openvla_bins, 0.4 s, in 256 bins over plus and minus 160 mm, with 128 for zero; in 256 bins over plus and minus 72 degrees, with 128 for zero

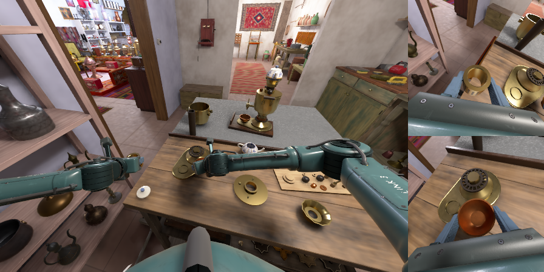R -7 129 610, -25 21 94, 93 -23 30, 75. L -285 99 549, -9 0 100, 99 -8 9, 53. Base. Head -2 38. Camera 550, 0 -79 -62

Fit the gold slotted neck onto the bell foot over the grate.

109 126 133 129 128 128 151 128 128 128 128 128 128 101 128 128 128 128 128
